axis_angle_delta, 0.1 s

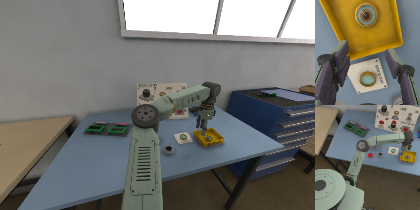R 715 -335 79, 1 0 -100, -98 21 -1, 57. Base. Camera 247 -12 475, 90 -11 -42, -13 -99 0

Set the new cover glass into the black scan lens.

position: 0.8 5.4 -0.1; rotation: 0.29 0.95 -0.12 0.3
base: 0.0 0.0 0.0
